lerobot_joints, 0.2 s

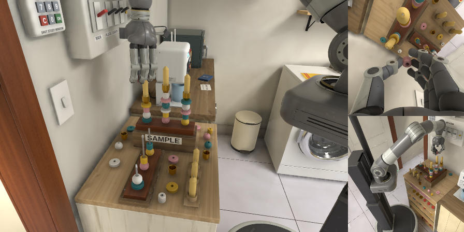R joints 6 46 58 88 -62 78 -124, 575 332 321, 2 6 -100, -95 32 0, 19, tips 0 -20 176, 30 14 177, 0 22 179, -30 15 177. Torso joints 892. Base. Camera -44 728 564, 65 -59 -48, -66 -75 2
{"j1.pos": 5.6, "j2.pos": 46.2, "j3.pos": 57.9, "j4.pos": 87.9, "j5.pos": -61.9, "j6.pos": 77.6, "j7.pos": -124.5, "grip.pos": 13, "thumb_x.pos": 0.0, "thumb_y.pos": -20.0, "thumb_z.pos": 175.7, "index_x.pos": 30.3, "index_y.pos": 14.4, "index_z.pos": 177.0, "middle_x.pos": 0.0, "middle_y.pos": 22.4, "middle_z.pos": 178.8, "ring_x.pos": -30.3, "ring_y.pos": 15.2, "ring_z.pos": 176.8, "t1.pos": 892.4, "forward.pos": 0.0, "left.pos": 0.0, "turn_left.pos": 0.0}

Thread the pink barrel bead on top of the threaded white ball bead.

{"j1.pos": 1.5, "j2.pos": 47.2, "j3.pos": 57.8, "j4.pos": 90.9, "j5.pos": -62.4, "j6.pos": 75.4, "j7.pos": -122.0, "grip.pos": 3, "thumb_x.pos": 0.0, "thumb_y.pos": -15.9, "thumb_z.pos": 174.3, "index_x.pos": 30.3, "index_y.pos": 15.4, "index_z.pos": 177.0, "middle_x.pos": 0.0, "middle_y.pos": 13.1, "middle_z.pos": 176.1, "ring_x.pos": -30.3, "ring_y.pos": 16.2, "ring_z.pos": 176.8, "t1.pos": 892.4, "forward.pos": 0.0, "left.pos": 0.0, "turn_left.pos": 0.0}
